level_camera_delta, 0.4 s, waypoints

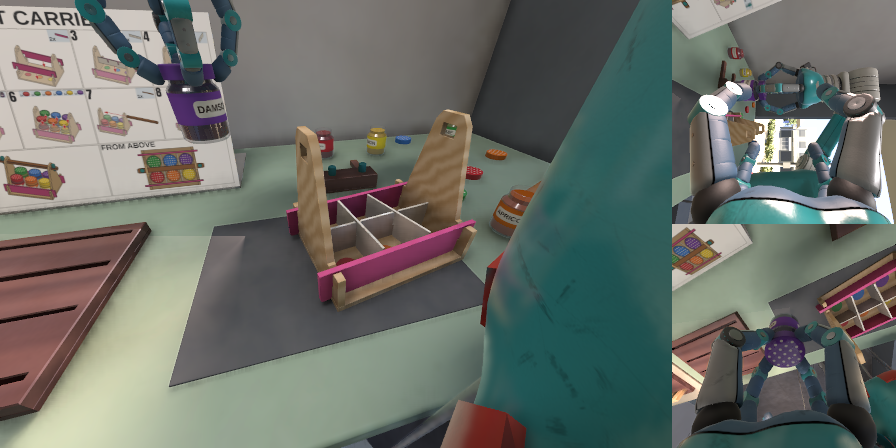R -136 12 248, 0 100 -3, 58 -3 -81, 35, tips 0 -23 122, 25 0 122, 0 25 122, -24 0 122. L -219 -33 131, 52 0 85, -61 -70 37, 91, tips 0 52 123, 52 0 123, 0 -52 123, -52 0 123. Base. Head -49 38. Camera 183, 0 61 79, 100 0 0

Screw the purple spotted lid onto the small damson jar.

R543587556500407501485t500532479i457500465m501455465r542500467 L500500500500500500499i500500500m500500500r500500500 B500500500
